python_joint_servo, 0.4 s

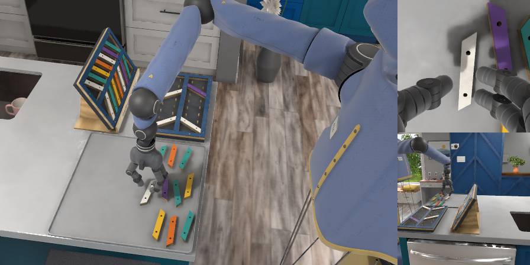R joints 95 29 -110 108 -72 -1 -4, 699 -97 980, -1 0 -100, -99 15 1, 26, tips 0 -25 177, 15 24 178, -15 24 179. Torso joints 845. Base. Camera 483 885 2149, 4 -74 -67, -99 -11 6
arm.servo_j([1.653, 0.511, -1.928, 1.879, -1.254, -0.025, -0.065])
arm.gripper.move(0.026)
arm.move_thumb(0.000, -0.025, 0.177)
arm.move_index(0.015, 0.024, 0.178)
arm.move_middle(-0.015, 0.024, 0.179)
torso.move(0.845)
base.move(0.000, 0.000, 0.000)

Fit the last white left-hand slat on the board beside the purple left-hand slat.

arm.servo_j([1.619, 0.508, -1.939, 1.869, -1.235, -0.058, -0.072])
